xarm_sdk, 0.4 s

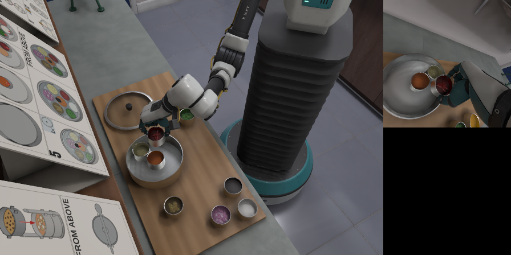R 515 -398 107, 0 -1 -100, 19 -98 1, 34, tips 15 13 124, 15 79 126, 6 45 62, -10 42 56, -22 42 51. Base. Camera 1003 -101 886, -56 -20 -80, -31 95 -2
arm.set_servo_cartesian([514.5, -398.1, 106.9, 179.6, 0.0, 10.7])
arm.set_gripper_position(301)
arm.move_thumb(14.7, 12.9, 124.3)
arm.move_index(15.0, 78.6, 125.5)
arm.move_middle(6.3, 45.2, 62.5)
arm.move_ring(-9.9, 42.2, 56.3)
arm.move_little(-21.8, 41.8, 51.3)
base.move(0.0, 0.0, 0.0)

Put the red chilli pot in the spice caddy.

arm.set_servo_cartesian([512.1, -398.2, 74.1, 180.1, -0.1, 10.7])
arm.set_gripper_position(166)
arm.move_thumb(15.8, 28.1, 122.5)
arm.move_index(16.3, 64.2, 123.6)
arm.move_middle(6.3, 44.8, 62.7)
arm.move_ring(-10.4, 41.7, 56.8)
arm.move_little(-21.4, 41.3, 51.6)
base.move(0.0, -0.1, 0.0)
